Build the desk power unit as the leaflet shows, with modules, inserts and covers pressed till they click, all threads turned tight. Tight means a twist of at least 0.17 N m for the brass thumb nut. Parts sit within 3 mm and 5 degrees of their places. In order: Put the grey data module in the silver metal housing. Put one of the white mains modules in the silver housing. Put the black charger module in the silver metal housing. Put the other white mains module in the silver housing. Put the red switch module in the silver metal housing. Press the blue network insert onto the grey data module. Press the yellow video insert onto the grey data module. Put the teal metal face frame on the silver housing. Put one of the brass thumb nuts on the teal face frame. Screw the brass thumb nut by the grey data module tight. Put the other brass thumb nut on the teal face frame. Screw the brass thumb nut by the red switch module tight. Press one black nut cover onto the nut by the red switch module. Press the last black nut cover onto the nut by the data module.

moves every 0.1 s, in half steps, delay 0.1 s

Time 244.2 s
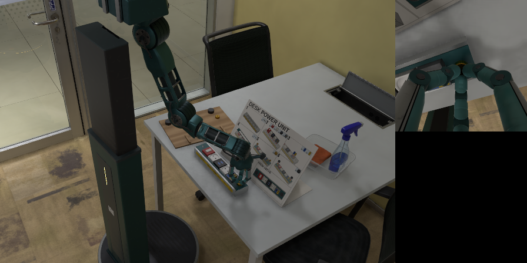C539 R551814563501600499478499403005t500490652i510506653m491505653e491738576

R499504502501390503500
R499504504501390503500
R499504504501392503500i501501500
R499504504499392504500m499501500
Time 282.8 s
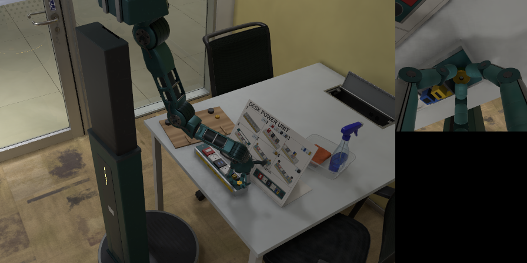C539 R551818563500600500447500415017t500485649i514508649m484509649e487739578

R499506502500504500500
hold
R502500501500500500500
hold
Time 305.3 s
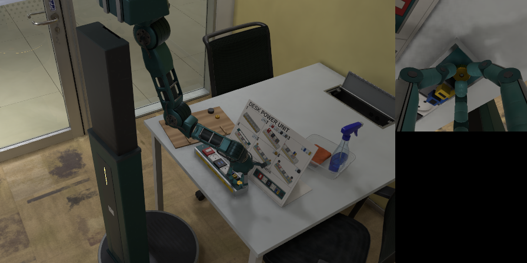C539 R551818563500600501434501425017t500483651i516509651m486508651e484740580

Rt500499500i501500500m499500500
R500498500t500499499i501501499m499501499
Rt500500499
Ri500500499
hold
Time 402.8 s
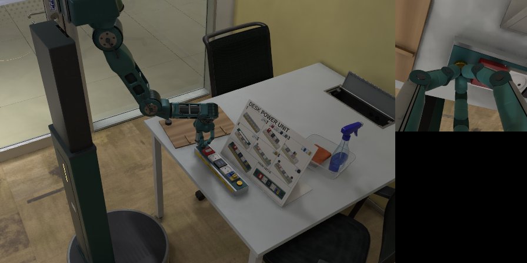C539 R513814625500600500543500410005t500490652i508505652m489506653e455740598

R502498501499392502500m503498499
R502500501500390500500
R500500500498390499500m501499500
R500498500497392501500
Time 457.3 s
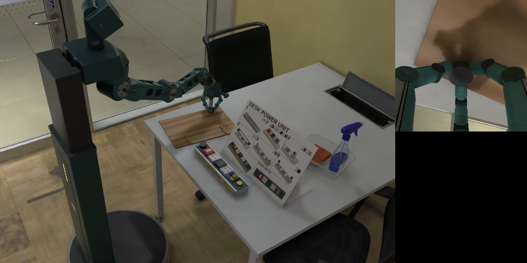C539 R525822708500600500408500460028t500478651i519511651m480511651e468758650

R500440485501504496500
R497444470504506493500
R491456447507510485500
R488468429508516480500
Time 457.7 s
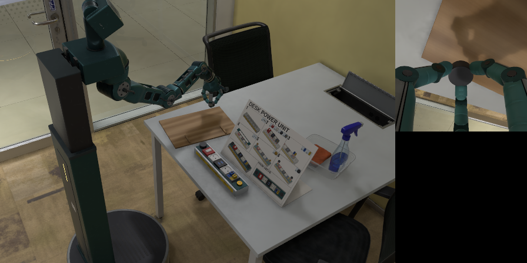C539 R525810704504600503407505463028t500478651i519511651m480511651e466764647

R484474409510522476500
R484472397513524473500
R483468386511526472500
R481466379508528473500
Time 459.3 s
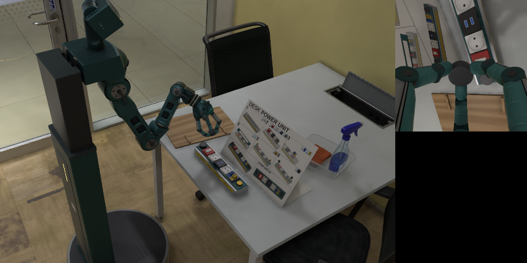C539 R522788610541590487417542536028t500478651i519511651m480511651e449795607

R563522398521534486500m523485486
R565522399518534497500m523485486
R567522399517534512500m523485486
R569522398518534524500m523485486
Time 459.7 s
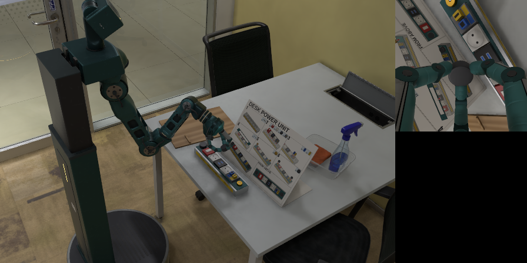C539 R536792589544589490432540561028t500478651i519511651m480511651e451795598

R569522398519534535500m523484486
R566522403519534541500m523484486
R549534421515528538500m523484486
R532552445511520533500i477486487m523484486
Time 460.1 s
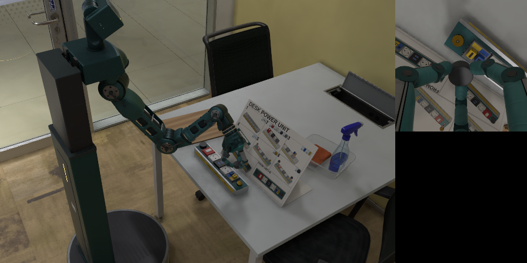C539 R549798568517599496442513581028t500478651i519511651m480511651e473784590

R516558474507510523500m523484486
R507550492504504516500m523484486
R502532501m523484486
R500514500499500502500i477486486m523484486
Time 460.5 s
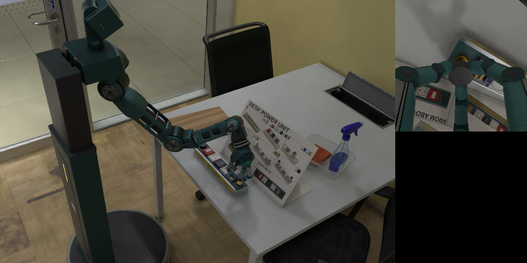C539 R551809563500600500447500585028t500478651i519511651m480511651e481777585

Ri477486486m523484486
Ri477486486m523484486
Ri477486486m523484486
R499502502i477486486m523484486
R499506502i477486486m523484486
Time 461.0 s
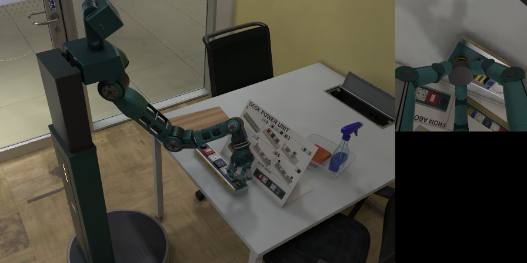C539 R551810563500600500447500585028t500478651i519511651m480511651e481777585

R499512502i477486486m523484486
R498516499i477486486m523484486
R498514499i477486486m523484486
R500510500501502498500i477486486m523484486
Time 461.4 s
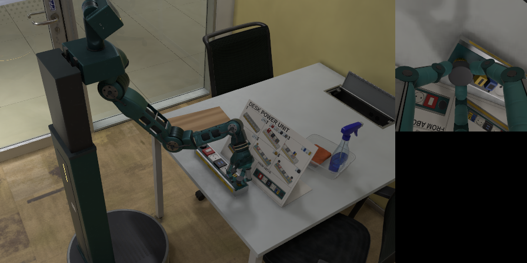C539 R551812563500600500447500585028t500478651i519511651m480511651e480777585

Ri477486486m523484486
R500502500500500500500i477486486m523484486
Ri477486486m523484486
Ri477486486m523484486
Ri477486486m523484486
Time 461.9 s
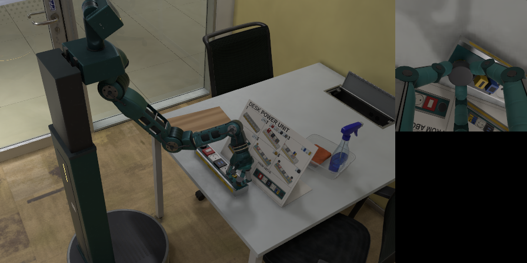C539 R551813563501600500447500585028t500478651i519511651m480511651e480778585

R500500500i477486486m523484486
R500502500i477486486m523483486
R500504500i477486486m523483486
R498508499i477486486m522483486
R498508499i477486486m522483486
R500508500i477486486m522483486
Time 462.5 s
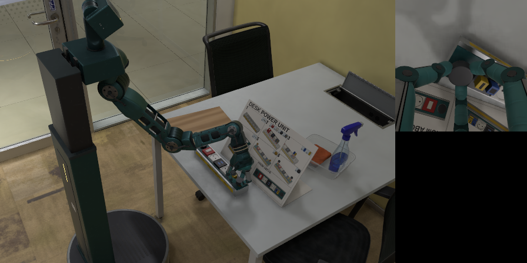C539 R551815563501600500447500585028t500478651i519511651m480511651e479778585

Ri477486486m522483486
R500502500i477486486m522483486
Ri477486486m522483486
Ri477486486m522483486
Rt500521490i476485485m523483485
R500502500t500526485i470481478m530479478
R500506500t500527485i469481477m531478477
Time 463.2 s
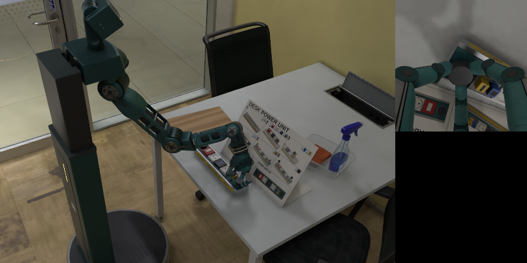C539 R551815563501600500447500585028t500478651i519511651m480511651e479778585

R500510500i469481478m531478477
R500510500i469481478m531478477
R499510502i469481478m531478477
R499514502i469481478m531478477
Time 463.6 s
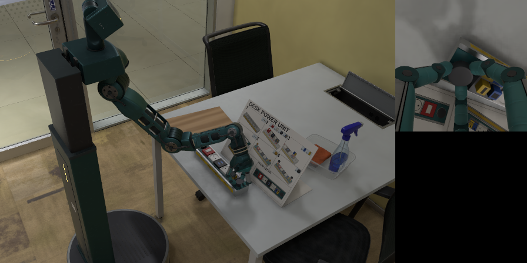C539 R551817563501600500447500585027t500478651i519511651m481511651e479779585

R499516502i469481478m530478477
R499520502i469481478m530478477
Ri469481478m530478477
R498520499i469481479m530478478
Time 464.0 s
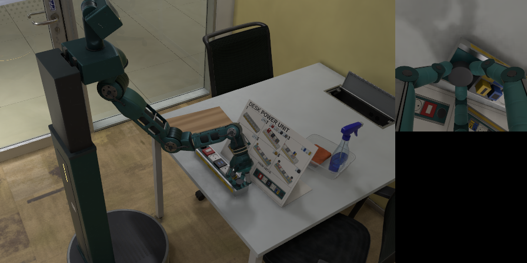C539 R551817563502600500447501585027t500478651i519511650m481511651e479779586

Ri470481479m530478478
Ri470481479m530478478
R503502499500500500500i470481479m530478478
Ri470481479m530478478
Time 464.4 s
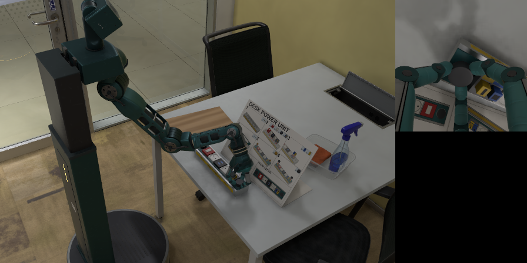C539 R551817563502600500447501585027t500478651i519511650m481511651e478779586

Ri470481479m530478478
Ri469481479m530478478
Ri470481479m530478478
R500500500i470481479m530478478
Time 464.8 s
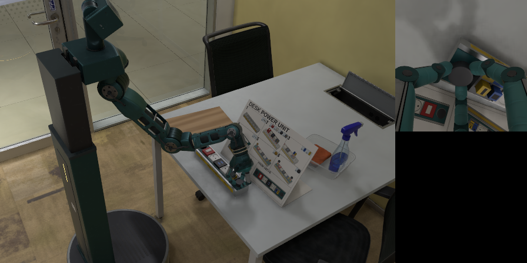C539 R551817563501600500447501585027t500478651i519511651m481511651e478779586

Ri470481479m530478478
Ri470481479m530478477
Ri470481479m530478477
R500500500i470481479m530478477
Ri470481479m530478477
Rt500528485i470481479m530478477
Ri470481479m530478477
Rt500520490i478486487m522484486
Rt500506498i493495497m507495497
Rt500499500i500500501m499500500
Rt500499500i501500500
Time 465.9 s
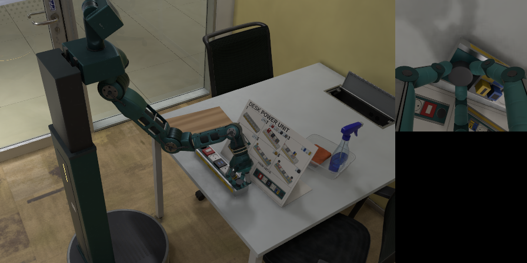C539 R551817563502600500447501585029t500477652i519511651m480512651e478779586

Rt500499500i501501500m499501500
Rt500498499i501501499
Rm499501499
Ri501501499
Ri501500500m499500500
R500498500499500502500
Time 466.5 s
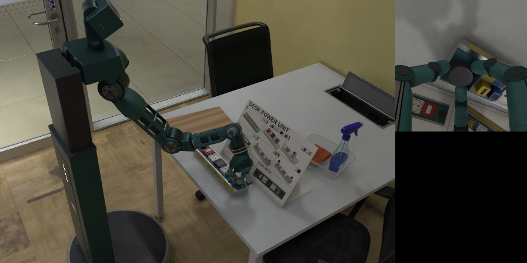C539 R551817563502600500447501585035t500474651i522513651m478513651e478779586

R499490502t500499501i502501501m499501501
R499462502501500498500t500498501i502501501m498501501
R493436502498500493500t500494501i506503501m495503501
R482424505496500480500t500489501i510506501m490506501
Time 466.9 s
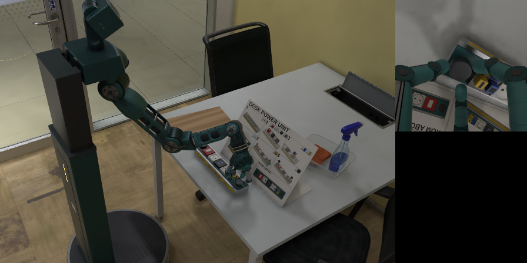C539 R551812563502600500447502585038t500472652i523514651m476514652e479778586

R468424509493500469500t500490501i510506501
R450422512491500460500m493504500
R440418513491500462500
R437418514493500475500
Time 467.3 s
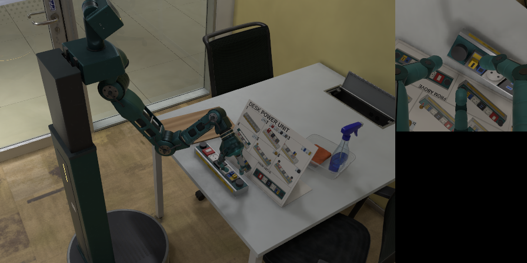C539 R544795565526596494450519584060t500462653i533519652m467519652e471785587

R441422513
R455438511
R470458508501500504500
R484478504
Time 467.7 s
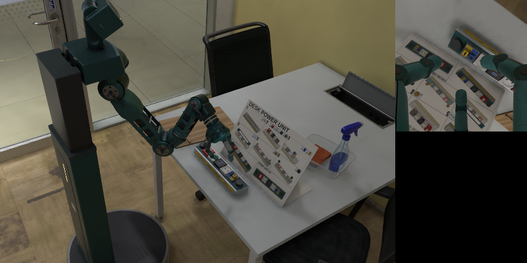C539 R533780567534594492452525584062t500461653i534520652m466520652e469786589

R495492503501500503500
hold
hold
hold
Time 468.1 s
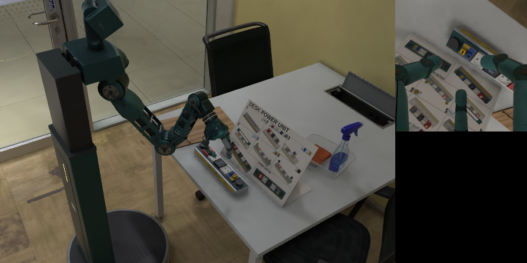C539 R531778568532594493451523584062t500461653i534520652m466520652e471785589

hold
hold
hold
hold
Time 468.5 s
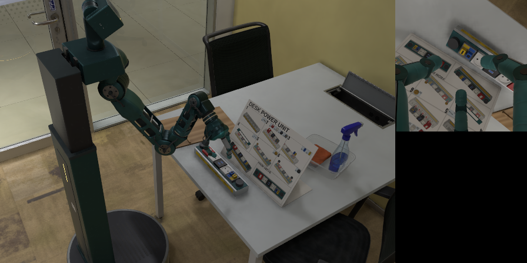C539 R531778568532594493451523584062t500461653i534520652m466520652e471785589

hold
hold
hold
hold
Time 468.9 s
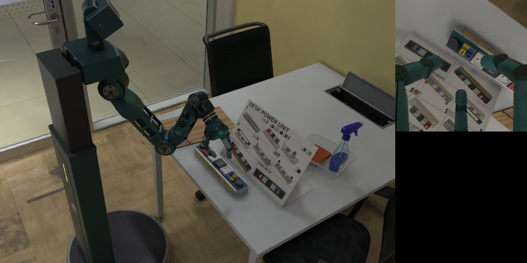C539 R531778568532594493451523584062t500461653i534520652m466520652e471785589

done
